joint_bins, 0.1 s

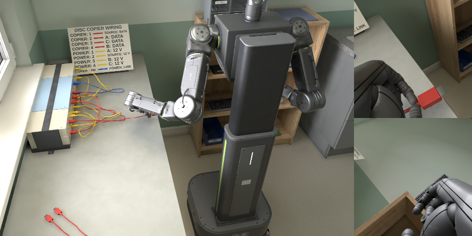R joints -45 8 -6 128 -53 23 41, 334 -105 937, 83 27 -49, 37 40 84, 13, tips 14 21 90, 14 57 91, 6 37 62, -9 34 55, -18 32 51. L joints -54 13 52 111 88 -69 -49, 134 426 831, -3 -34 -94, -100 6 1, 0, tips 14 -30 91, 16 -44 92, 5 -37 53, -9 -35 48, -18 -34 43. Torso joints 785. Base. Camera -1108 543 1783, 77 -16 -62, -20 -98 1

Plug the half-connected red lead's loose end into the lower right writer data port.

128 128 128 128 128 128 128 42 128 128 128 128 128 128 128 128 128 128 128 128 128 128 128 126 128 131 132 129 127 131 0 128 128 128 128 128 128 128 128 128 128 128 128 128 128 128 128 128 128 128
